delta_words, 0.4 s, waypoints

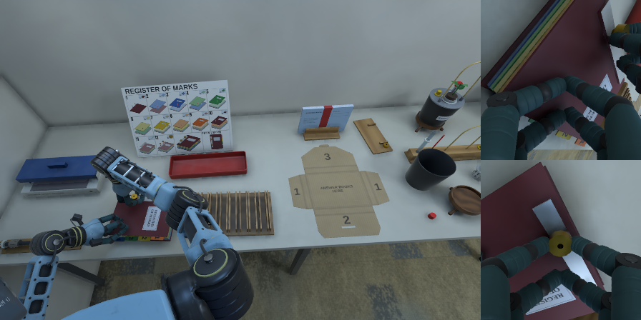R -407 839 442, 7 100 -4, 49 0 87, 15, tips 18 -16 130, 19 15 130, -19 5 126, -19 -5 126. L -446 854 340, 48 73 49, 51 -69 52, 0, tips 19 9 131, 19 -3 126, -19 -2 127, -19 10 131. Base. Camera 909, -3 81 58, 100 3 0

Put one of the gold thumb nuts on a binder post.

R left 17 down 2 near 10 cw 64 close 15t501511496i500481490m500489493r500511494 L right 1 down 6 away 1 tipaway 0t500497499i500495502m500496502r500495498 B500500500
